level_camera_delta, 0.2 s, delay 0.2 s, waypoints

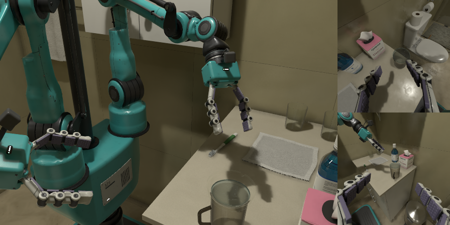R -145 341 446, 90 33 29, 21 24 -95, 116. L 152 358 631, 16 73 -66, -93 -11 -34, 70. Camera 591, 0 45 89, 100 1 0

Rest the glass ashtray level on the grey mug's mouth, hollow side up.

R501500500500500500500 L496497511500500500499
